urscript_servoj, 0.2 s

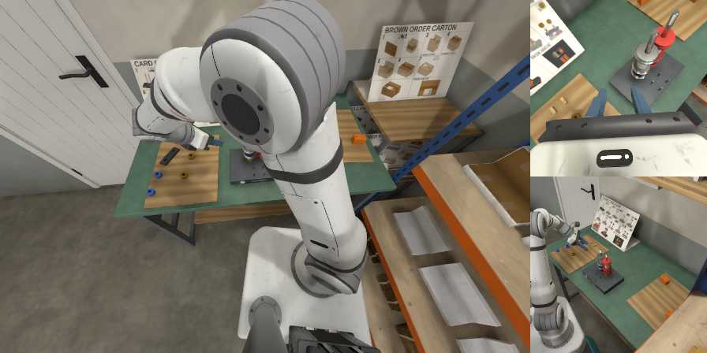R joints -63 22 106 -45 65 -62, 406 371 192, 55 -33 -76, -51 -86 1, 44. Torso joints 449. Base. Camera -8 156 646, 53 5 -85, 9 -100 0
servoj([-1.1078, 0.3755, 1.8492, -0.7918, 1.1349, -1.0767])
rq_move(153)
set_torso([0.449])
set_base([0.000, 0.000, 0.0000])

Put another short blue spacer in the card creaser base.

servoj([-1.1735, 0.4406, 1.7779, -0.8048, 1.1082, -1.1100])
rq_move(160)
set_base([0.000, 0.000, 0.0003])
